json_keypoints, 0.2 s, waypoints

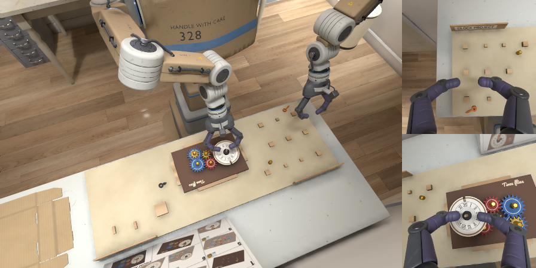R 440 -62 910, 52 2 -86, -20 -97 -15, 28, tips 0 -23 130, 0 21 131. L 439 269 946, 44 1 -90, 1 -100 0, 30, tips 0 24 130, 0 -23 131. Base. Camera 704 -230 1651, -42 13 -90, 34 94 -2
{"right": {"points": [378.1, -64.2, 1012.7, 445.0, -38.4, 913.5, 435.3, -84.9, 906.4], "thumb": [0.0, -23.3, 129.8], "index": [0.0, 21.4, 130.7]}, "left": {"points": [386.0, 268.5, 1054.2, 438.9, 244.1, 946.3, 438.3, 294.3, 946.3], "thumb": [0.0, 23.8, 130.4], "index": [0.0, -23.0, 130.8]}, "base": [0.0, 0.0, 0.000]}

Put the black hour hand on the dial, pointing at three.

{"right": {"points": [384.7, -82.3, 1030.0, 452.8, -71.8, 928.9, 433.7, -115.0, 922.8], "thumb": [0.0, -21.8, 129.8], "index": [0.0, 21.4, 130.6]}, "left": {"points": [386.1, 268.7, 1054.0, 439.0, 244.4, 946.1, 438.4, 294.8, 946.2], "thumb": [0.0, 23.7, 130.4], "index": [0.0, -23.3, 131.0]}}
